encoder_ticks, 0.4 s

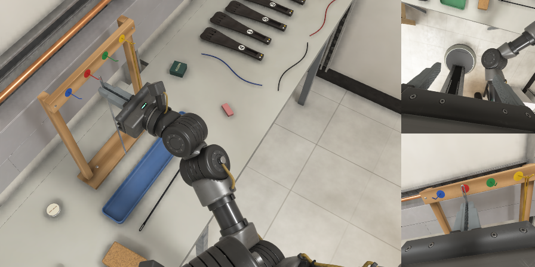R joints 49 -13 35 82 -17 -39 157, 825 -321 354, 100 -1 0, -1 -100 0, 4. L joints 149 -6 -110 98 -50 54 -157, 384 -51 456, 0 0 -100, 0 -100 0, 110. Torso joints 771. Camera 357 22 1079, 28 -43 -86, -84 -54 -1
2601,1895,2441,2983,1854,1602,3830,4,3746,1982,799,3165,1474,2663,266,110,771

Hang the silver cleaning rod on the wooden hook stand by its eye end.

2612,1903,2442,2945,1861,1625,3822,0,3746,1982,799,3165,1474,2663,266,110,771
